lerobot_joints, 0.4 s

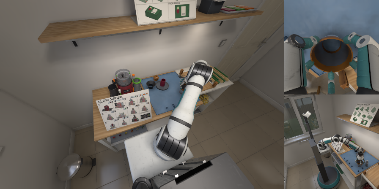R joints 49 59 63 0 58 41, 508 -521 101, 0 0 -100, 0 -100 0, 97, tips 0 -57 146, 54 -19 146, 34 45 146, -34 45 146, -53 -18 146. Torso joints 777. Base. Head -20 52. Camera 13 158 857, 58 -21 -79, -34 -94 0
{"j1.pos": 49.4, "j2.pos": 58.7, "j3.pos": 63.2, "j4.pos": 0.0, "j5.pos": 58.3, "j6.pos": 40.8, "grip.pos": 61, "thumb_x.pos": 0.0, "thumb_y.pos": -57.4, "thumb_z.pos": 146.5, "index_x.pos": 53.8, "index_y.pos": -18.7, "index_z.pos": 146.4, "middle_x.pos": 33.9, "middle_y.pos": 44.9, "middle_z.pos": 146.3, "ring_x.pos": -33.7, "ring_y.pos": 44.6, "ring_z.pos": 146.3, "little_x.pos": -53.4, "little_y.pos": -18.3, "little_z.pos": 146.4, "t1.pos": 777.1, "forward.pos": 0.0, "left.pos": 0.0, "turn_left.pos": 0.0, "pan.pos": -20.0, "tilt.pos": 52.0}

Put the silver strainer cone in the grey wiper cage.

{"j1.pos": 46.6, "j2.pos": 49.7, "j3.pos": 72.8, "j4.pos": 1.7, "j5.pos": 56.1, "j6.pos": 43.4, "grip.pos": 52, "thumb_x.pos": 0.0, "thumb_y.pos": -35.3, "thumb_z.pos": 142.5, "index_x.pos": 16.2, "index_y.pos": -5.4, "index_z.pos": 134.5, "middle_x.pos": 10.9, "middle_y.pos": 15.4, "middle_z.pos": 135.8, "ring_x.pos": -10.4, "ring_y.pos": 13.9, "ring_z.pos": 134.6, "little_x.pos": -15.9, "little_y.pos": -4.9, "little_z.pos": 134.7, "t1.pos": 777.2, "forward.pos": -0.1, "left.pos": -0.2, "turn_left.pos": 0.0, "pan.pos": -19.9, "tilt.pos": 52.0}
